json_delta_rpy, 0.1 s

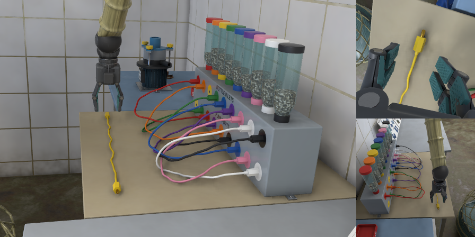R 582 93 56, 0 6 -100, 99 -14 0, 65. Base. Camera 327 -1335 503, 32 89 -32, 94 -32 5

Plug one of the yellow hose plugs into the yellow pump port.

{"arm": {"position": {"x": 0.2, "y": 0.0, "z": -6.6}, "grip": 0.25}}
